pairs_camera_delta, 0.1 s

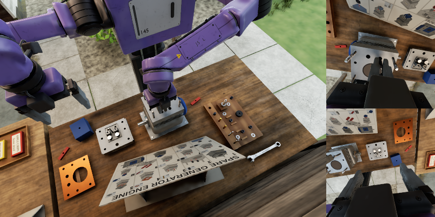R -253 5 417, 4 46 89, -91 39 -16, 94. L -5 -1 597, 4 46 89, -91 39 -16, 10. Base. Camera 1539, -4 -46 -89

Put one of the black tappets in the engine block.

R: position x=+0 y=+0 z=+0 | L: position x=+1 y=+1 z=+2 rotation rx=-0.2 ry=-0.1 rz=+0.0 grip=-2 | base forward=+0 left=+0 turn_left=+0.0
